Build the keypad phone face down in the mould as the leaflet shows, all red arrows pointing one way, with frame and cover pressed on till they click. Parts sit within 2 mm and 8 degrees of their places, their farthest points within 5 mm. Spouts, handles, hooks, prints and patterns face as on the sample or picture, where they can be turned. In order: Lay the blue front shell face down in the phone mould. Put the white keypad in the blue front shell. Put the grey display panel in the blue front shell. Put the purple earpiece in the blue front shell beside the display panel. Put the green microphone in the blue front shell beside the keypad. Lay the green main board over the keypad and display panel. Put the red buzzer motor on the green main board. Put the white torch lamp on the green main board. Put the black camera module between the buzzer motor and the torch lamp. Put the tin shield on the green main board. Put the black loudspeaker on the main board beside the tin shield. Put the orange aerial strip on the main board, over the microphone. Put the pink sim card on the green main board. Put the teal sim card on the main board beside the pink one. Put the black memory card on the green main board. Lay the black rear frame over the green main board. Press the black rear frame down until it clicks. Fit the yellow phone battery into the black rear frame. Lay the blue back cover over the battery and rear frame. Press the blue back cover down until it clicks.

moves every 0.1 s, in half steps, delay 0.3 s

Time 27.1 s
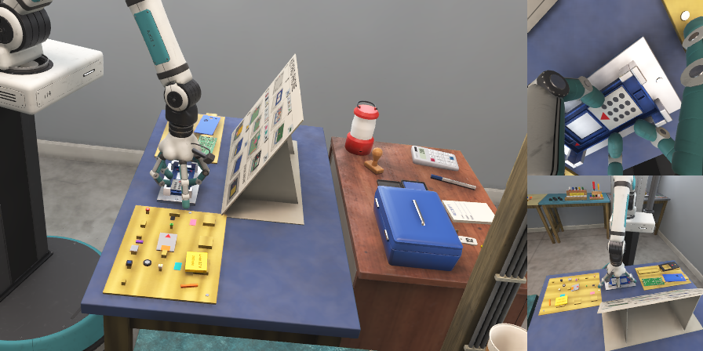C531 R470693553500600502400500501047t500466634i604466636m518525633r482525633l392465634e416547572

R501486411502444495500t500501500m500499500r500499500
R500496415501440496500t500504499i503499497m498496498r503496498l497499497
R500500420500438494500t500501500i502500498m499499500r501499500l496498496
R501498423502438493500t500501500m499500500
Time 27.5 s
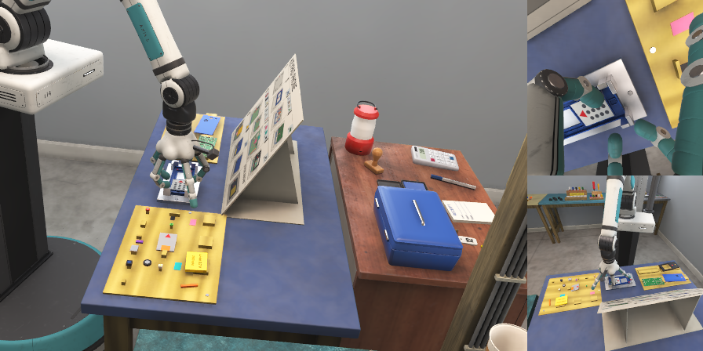C531 R470688541501600502402502478046t500468633i610464632m518525633r482525633l391465633e413545568

R501498428502436495500t500504498i499501501m497496498r503496498l498499498
R501498428502436495500t500499500i501500500m500499500r500500499l497499497
R501498428502436495500t500499500
R502498425505438496500t500500501m501502501r499502501l496499496
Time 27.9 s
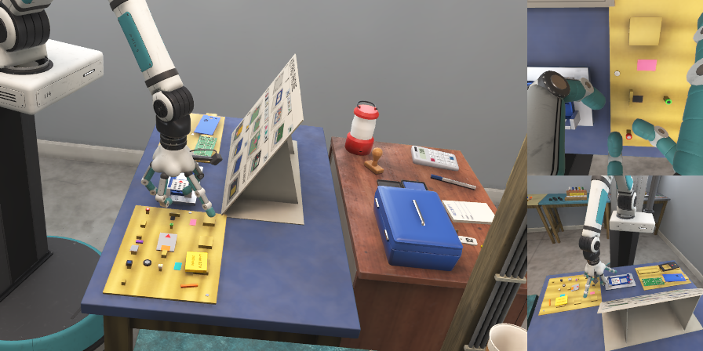C531 R471688524504600505422506437042t500469633i612464629m517523633r483523633l390464632e412548559

R500500422505438496500r499501501
R501500417503440497500
R502502421503446497500
R501508430504458499500
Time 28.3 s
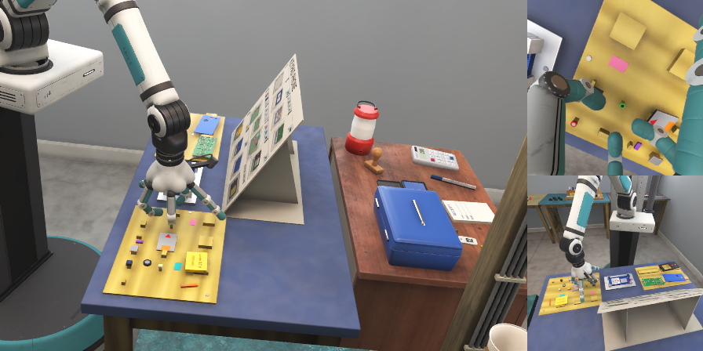C531 R471688508503599510460510409041t500470633i613464629m516522632r484523632l389464631e412554551

R499516449502474499500
R498520471500486500500
R499514490
hold
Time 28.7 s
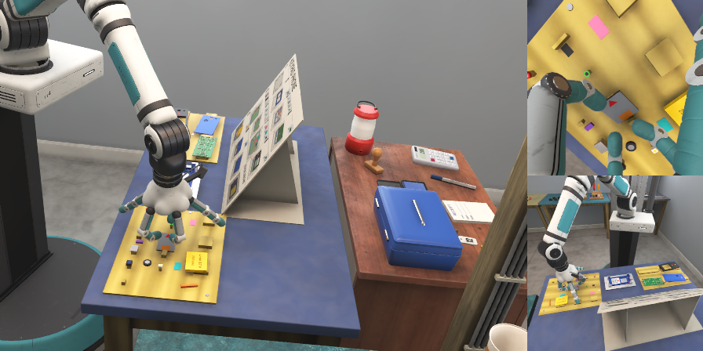C531 R472690491501599514496514401041t500471633i613464629m516523632r483523632l389464631e414565539

hold
hold
hold
hold
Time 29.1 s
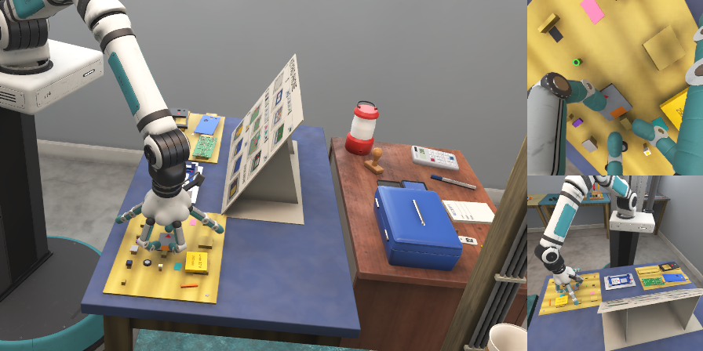C531 R471692489500599514498514401041t500471633i613464629m516523632r483523632l389464631e415567538

R499498504
hold
hold
hold
R498502501
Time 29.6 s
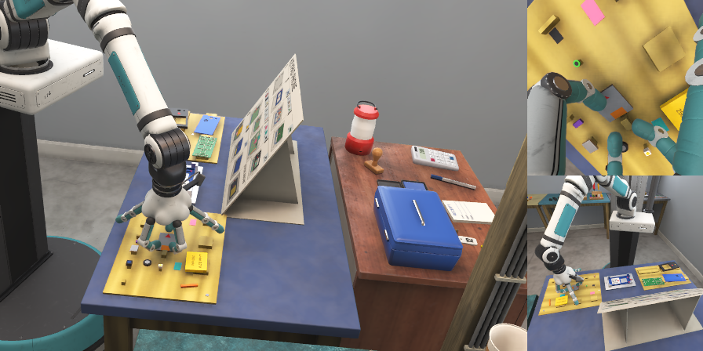C531 R472692490500599514498514401041t500471633i613464629m516523632r483523632l389464631e415567538

R498508501
R498512501
R498510501
R496510501
R496508501
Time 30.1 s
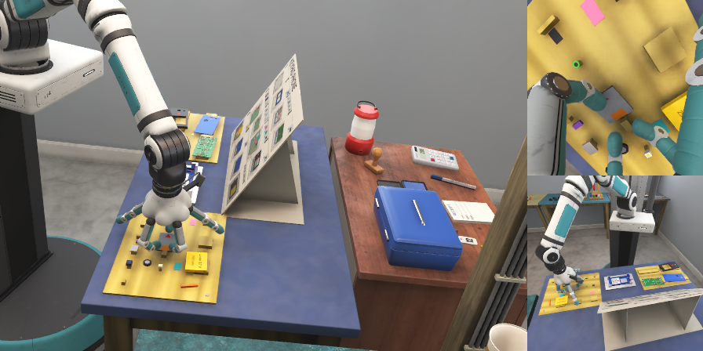C531 R472693490500599514498514401041t500471633i613464629m516523632r483523632l389464631e415568538

R498506501
R499500503
R498498507
R499496511
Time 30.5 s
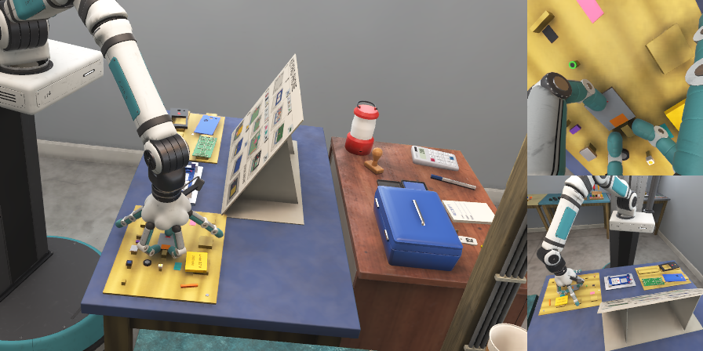C531 R471696490500599514498514401041t500471633i613464629m516523632r483523632l389464631e416569537

R498496513
R499498515
R499498515
R498498513
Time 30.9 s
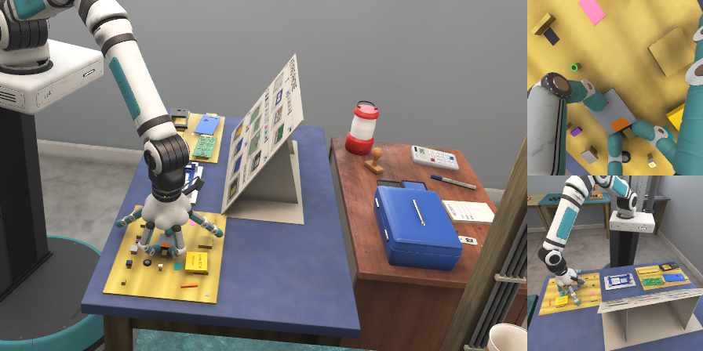C531 R471696491500599514498514401041t500471633i613464629m516523632r483523632l389464631e416569538

hold
Rt500499500m501501500r499501500
R499496498t500495502m503504502r497504502
R499492496t500493505m505506505r495506505
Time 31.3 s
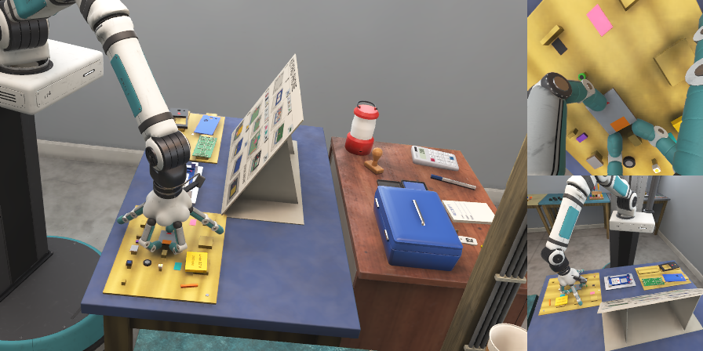C531 R471696494500599514498514401041t500471633i613464629m516523632r483523632l389464631e416567539

R497490499
R498486501
R498482501
R498480501r500501501
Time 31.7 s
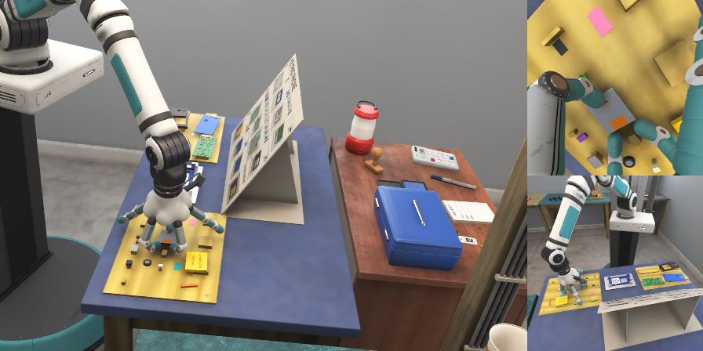C531 R471695494500599514498514401052t500466636i613464629m520527636r480527636l389464631e416567539

hold
Rt500499500
hold
hold
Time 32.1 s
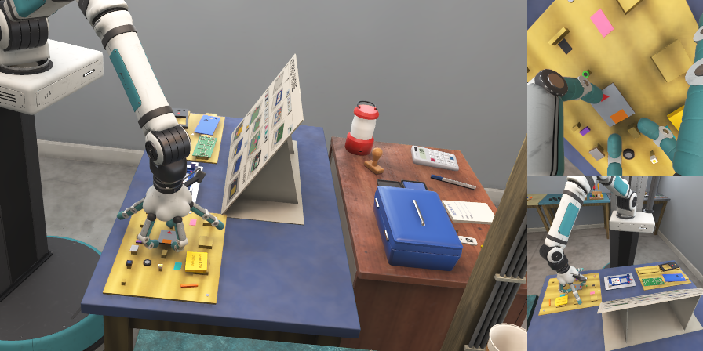C531 R471692494500599514498514401056t500464638i613464629m521529637r478529638l389464631e415565540

R496492508500504500500
R493486511498512501500
R492488509497528499500
R496496506496544499500t500502498m499499498r501499498l498499498
R498498501496554501500t500504497m499500500r500499500
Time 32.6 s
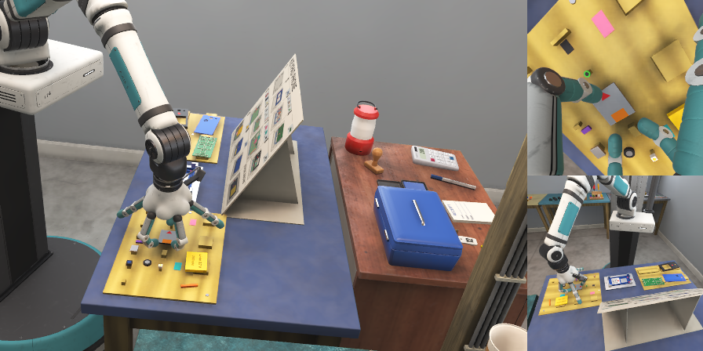C531 R471691494500599514497514401057t500463638i613464629m521529637r478530638l389464631e415564541

R498498501496558501500t500505498i498500502m497497499r503496499l499500499
R498498501494560502500t500499500i500499500m499499498r501499498l498500498
R499498503495558504500t500501499m500499500r501500500
R499498503497558503500t500505498i498501501m497496498r503496498l500500499
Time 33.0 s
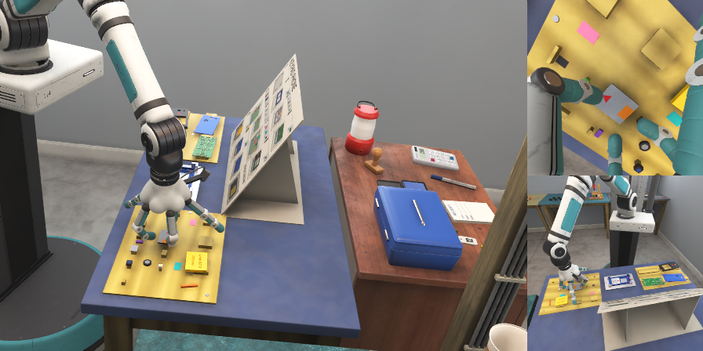C531 R471690495504599510463511408054t500466636i613464629m521529637r479529637l389464631e413561543

R499498503497558503500t500499500i500501500m500500499r500500499l498499498
R499498503495558504500t500501500m500499499r500499499
R499498503496560506500t500505497i497501503m497496497r503496497l499499499
R498498501498560505500t500500499i501499499m501501500r499501500l497499497
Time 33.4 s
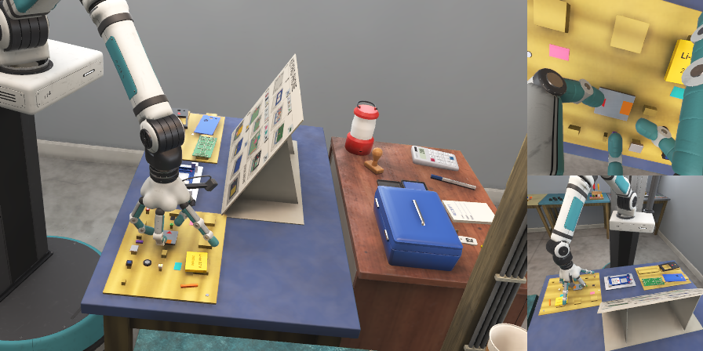C531 R471690495505600505431507428049t500469635i612463630m519526636r481527636l390465632e413559544

R498498501499556504500t500503497i498500502m498497497r503497496l499500499
R498498501499550504500t500496501i502499498m502503500r498502499l497499497
R500498500499544503500
R500498500499534503500
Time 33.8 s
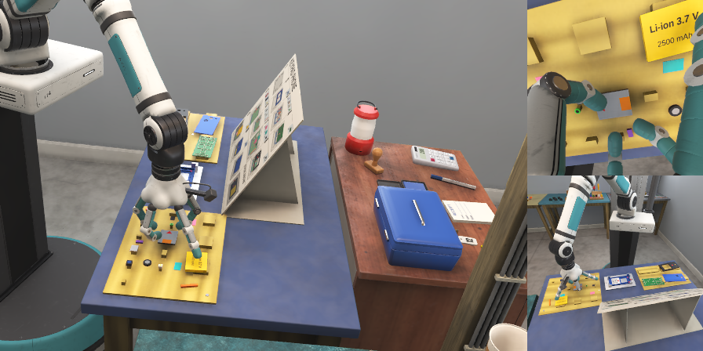C531 R471690495503600501406503465042t500472633i611464631m517524633r482524634l390464632e413559545

R498498501499522503500i502499498l497499497
R498498501501510502500i503499497
R499498503500504500500
hold
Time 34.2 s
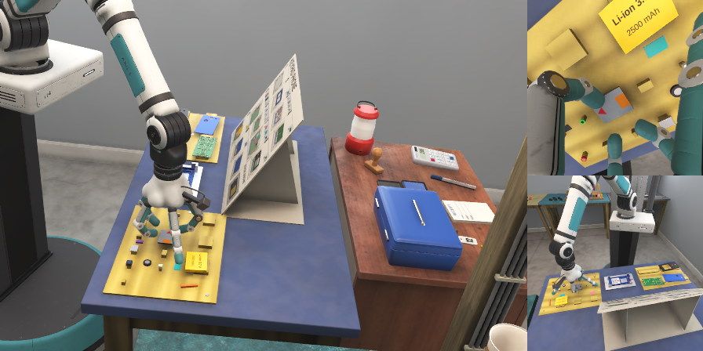C531 R471690495501600500400501497048t500468634i611464631m519526633r481526633l389464631e414559545

hold
R498512501
R498522501
R498526501
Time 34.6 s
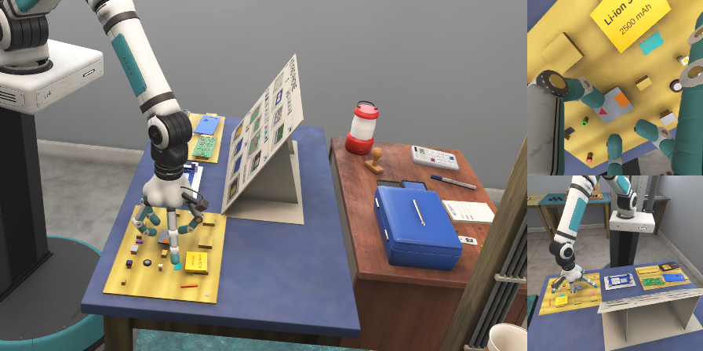C531 R471690495500600500400500502049t500468634i612463630m519526633r481526633l389464631e414559546

R500520500
R498510501
hold
hold
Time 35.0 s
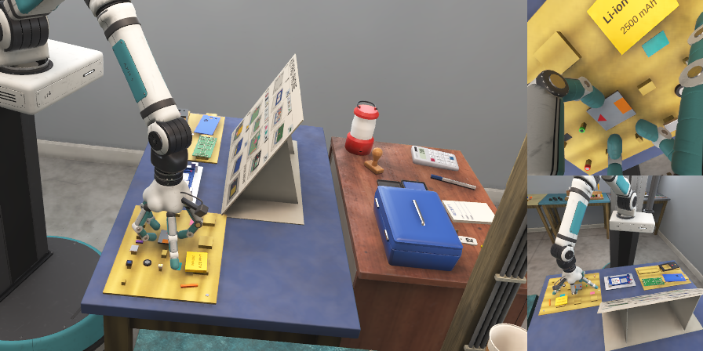C531 R471695495500600500400500502049t500468634i612463630m519526633r481526633l389464631e416562544

Rt500501499i501500499m499498500r501499500l498500498
Rt500505499m497496500r503496500
Rt500504499m497496499
Rm497497499r503496499l498499498
Rm497496500r503496500
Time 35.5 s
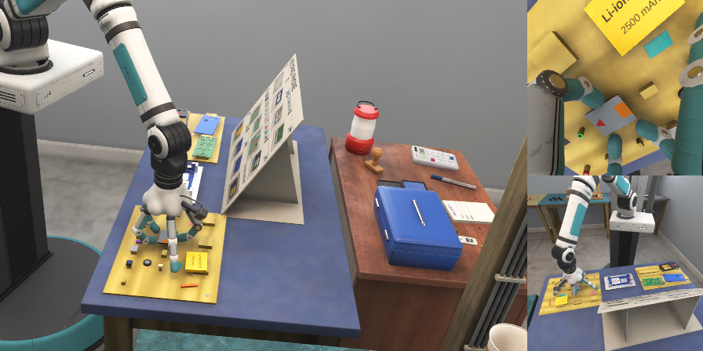C531 R471695495500600500400500502048t500468634i612464630m519526633r481526633l389464631e416562544

Rm498497500
Rt500504499m500499499r500499499
Ri499500500l501500500
Ri499500501l502500502
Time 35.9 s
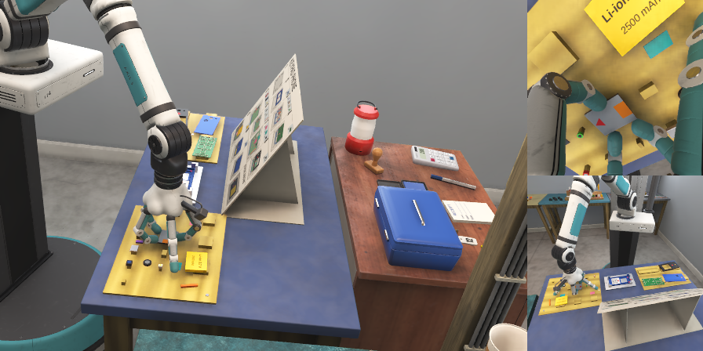C531 R471695495500600500400500502039t500471633i611464631m515522633r484521633l389464631e416562544

Ri499500501l502501502
Rr500498499
Ri499500500
hold
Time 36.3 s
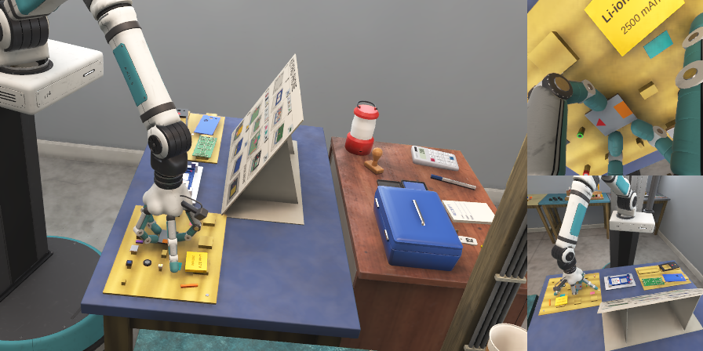C531 R471695495500600500400500502039t500472633i608465633m515523632r484523633l392465633e416562544

R499496503
R500480506i497501503l501500501
R499464515
R497460546502500499500
R498468579i501500499m501498500
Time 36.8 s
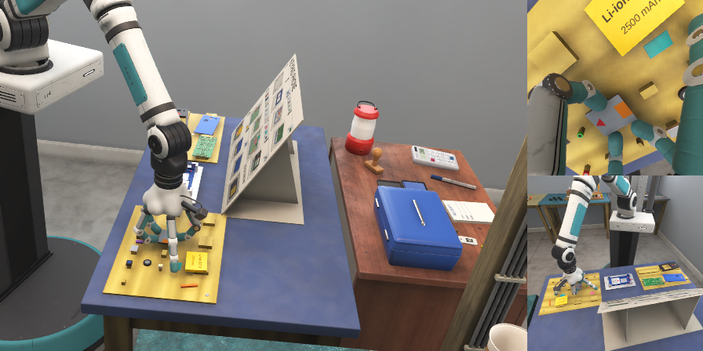C531 R471695495500600500400500502039t500472633i607465634m515523632r484523633l392465633e415561545

R498482600503500501500
R499492606504500501500
R497496607505498502500
R497498607505498502500
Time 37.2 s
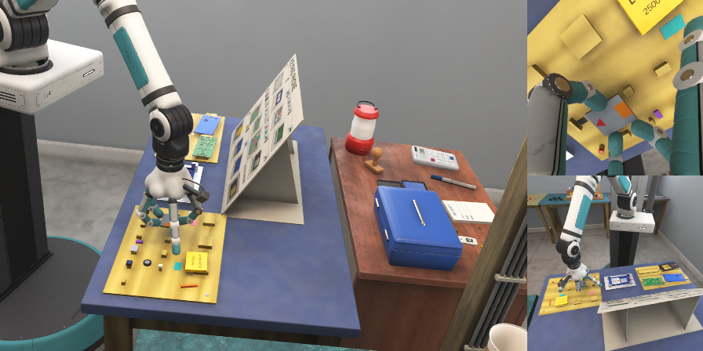C531 R471688507500600501400500502039t500472633i605466636m516523633r484523633l392465634e413553553

R497498609
R497498609506500500500
R497498607
R497500602504498501500
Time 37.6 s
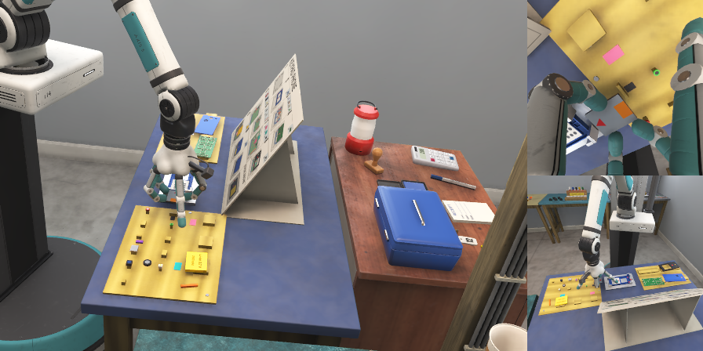C531 R471687528499600503400499501039t500472633i604466637m516523633r484523633l392465634e413549561

R498498592504498501500
R499500577
R497506554
R497510533
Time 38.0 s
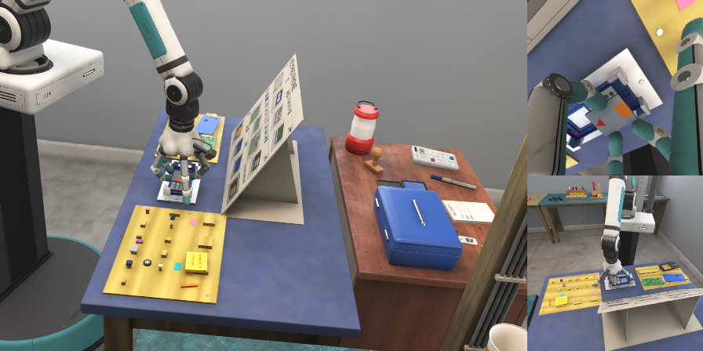C531 R470688554499600506400499500039t500472633i604466637m516523633r484523633l392465634e413544573

R496508514
R497502503502500499500
hold
hold
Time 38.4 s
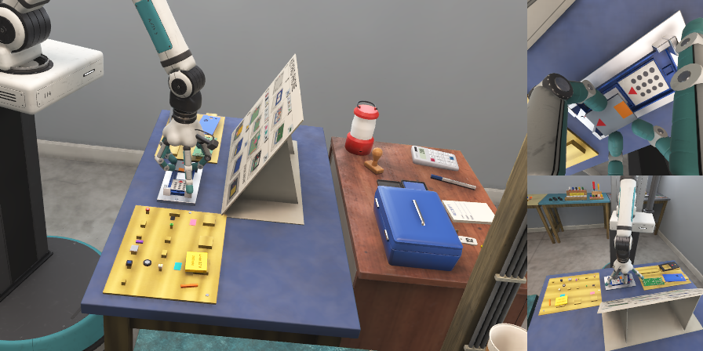C531 R470689564498600507400498500039t500472633i604466637m516523633r484523633l392465634e414544577

hold
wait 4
R497506497501500502500
R497512497
R499514498501500502500
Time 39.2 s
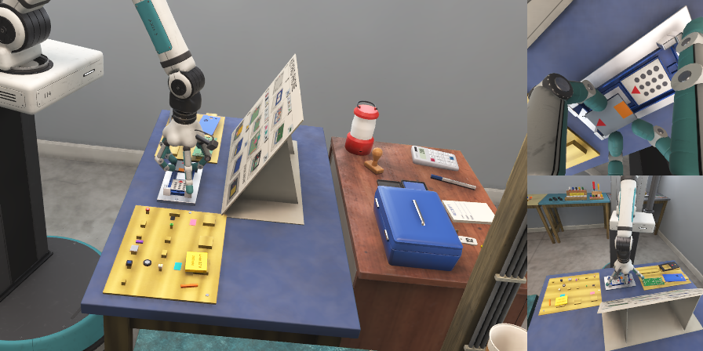C531 R470689564499600507400499500039t500472633i604466637m516523633r484523633l392465634e414544576

R498514501501500504500
R498516501
R496516501
R496510501
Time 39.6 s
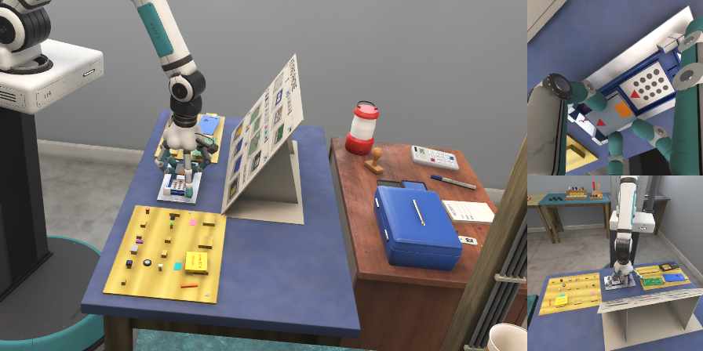C531 R470692564497600507400497501039t500472633i606466635m516523633r484523633l392465634e416545576

hold
hold
R497504503505498502500
R497506503506498504500
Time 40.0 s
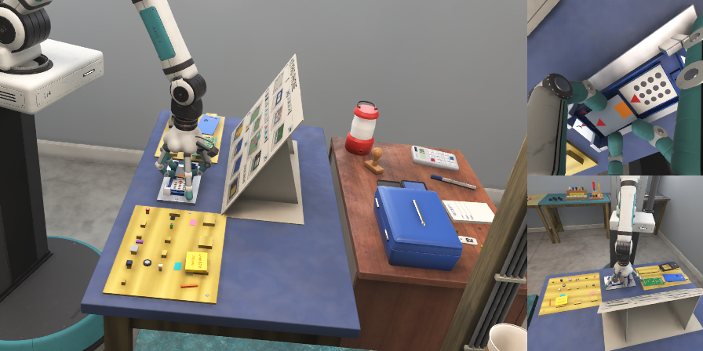C531 R470694564497600506400497501039t500472633i610465632m516523633r484523633l392465634e418547576

hold
hold
hold
R495504504507498502500
R495502504
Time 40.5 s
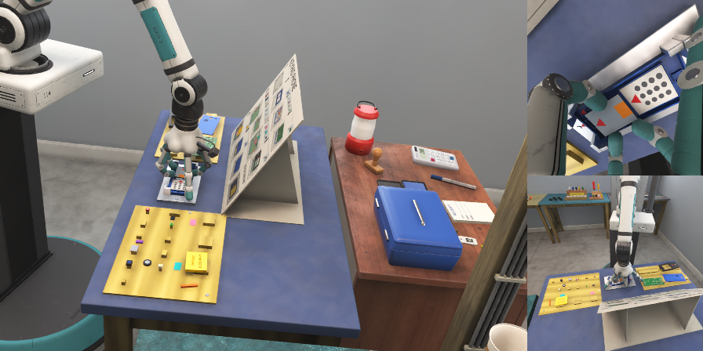C531 R470694564496600506400496500039t500472633i611466632m516523633r484523633l392465634e418547576

hold
hold
R498498501500500500500
hold
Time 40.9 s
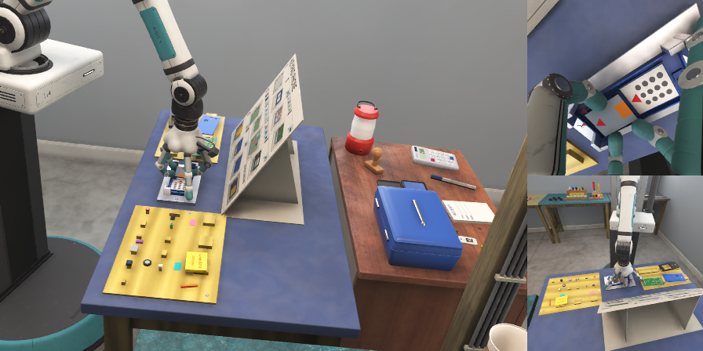C531 R470694564496600507400496500039t500472633i611466631m516523633r484523633l392465634e418547576

hold
hold
R497498499500500500500
hold
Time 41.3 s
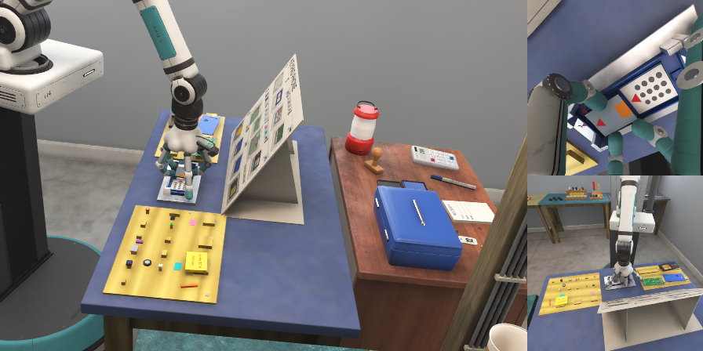C531 R470693564496600506400496501039t500472633i610466632m516523633r484523633l392465634e418547576

hold
hold
Rt500503498i500499499m500498499r499498500
Rt500502499i501499499m500499500r500499500
Rt500499500i501500500m501500500r500500499
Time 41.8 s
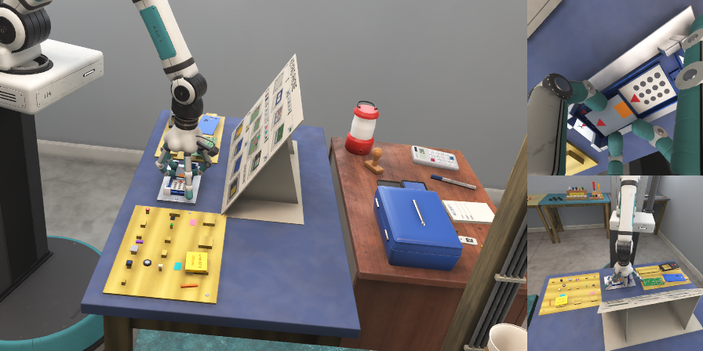C531 R470693564496600505400496501039t500472633i608466633m516523633r484523633l392465634e417547576

Rr500501500
Ri499500501m501501500r499501500
Rt500498500i498500502m501502500r499502500
hold
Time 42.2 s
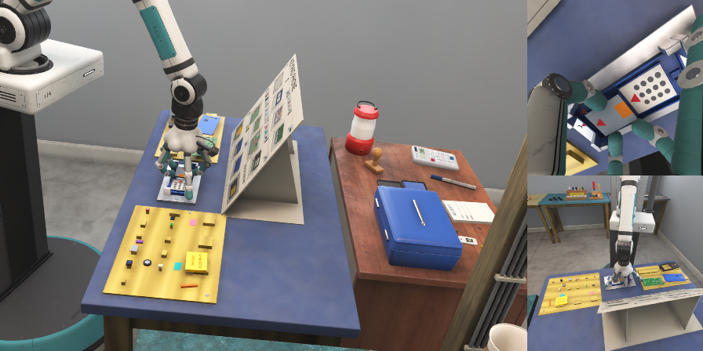C531 R470693564496600506400496501040t500472633i609466633m517523633r484523632l392465634e418547576

Ri498500501
Ri498500501
hold
Ri500500501
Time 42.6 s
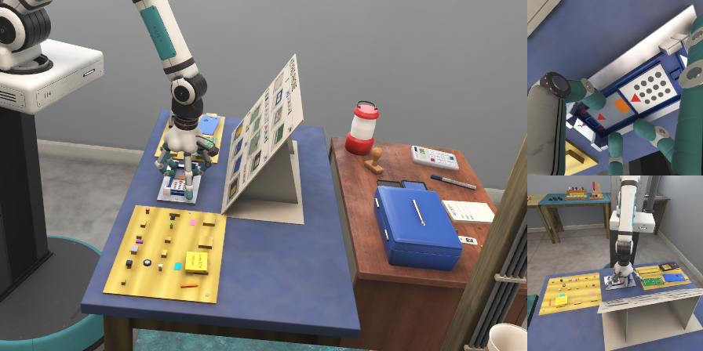C531 R470693564496600506400496501044t500470633i609466633m518524633r483524633l392465634e418547576

Ri501500500
R496490495504494501500i499500501
R494480487507486502500
R487478469504472499500i499500500l499500499
R482484449500456494500i503499497l497499497
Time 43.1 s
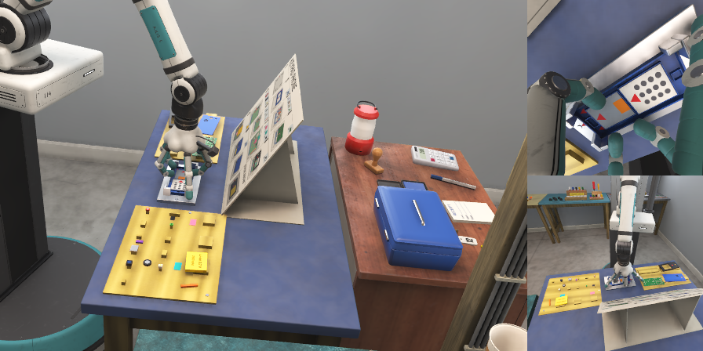C531 R470693564496600507400496499044t500470633i609466633m518524633r483525633l392465634e417547576

R482492441497444492500i505498496r500499500l496499496
R482498443497438491500t500501499l496499497
R484500448499436490500i502499498
R483500451501436489500i501499499l496499496
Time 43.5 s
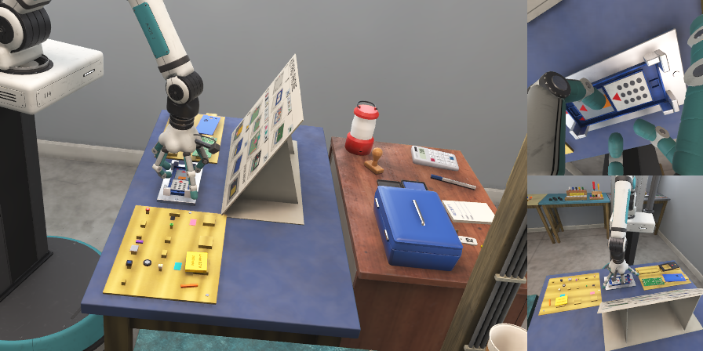C531 R468690556497600507403498475044t500470633i609465633m518524633r483525633l393465634e414545573

R484500453501436491500m500499499l497499497
R486500454501436489500r499500500
R488500458502438489500
R486500458503438490500
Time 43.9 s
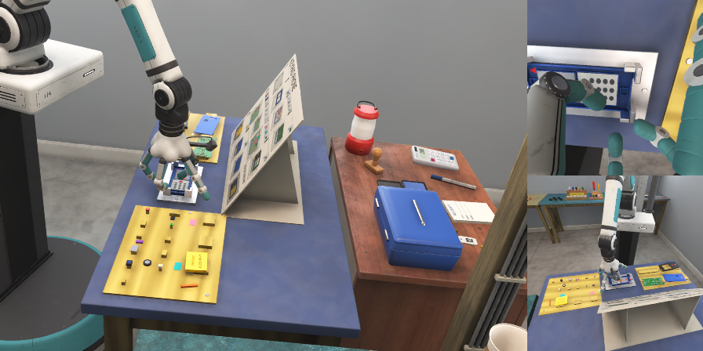C531 R464690544501600506429505429043t500470632i613463629m518524633r483524632l389464631e411544567

R488500458503436490500
R488500458506436492500
R488500458506436492500
R488500460506436492500
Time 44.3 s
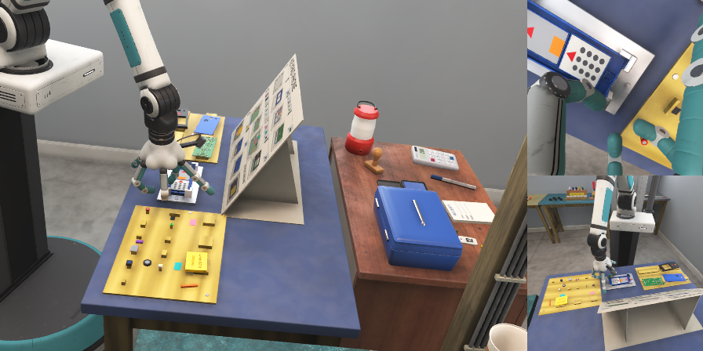C531 R462690535505599510470511405043t500471632i613463629m518524632r482524633l388464630e409545561

R488500460506436494500
R488500458506436494500
R487500456509436495500
R487500456509436495500
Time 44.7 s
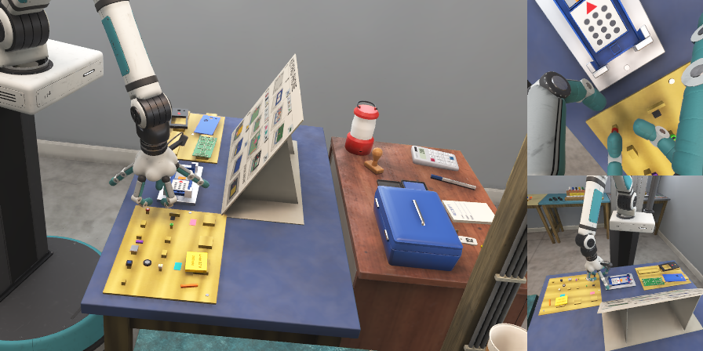C531 R460691526504598517517516403043t500471632i613463629m518524632r482524633l388464630e408548554

R489500455507438496500
R489500455508438497500
R486502452508436499500
R486504448508436499500
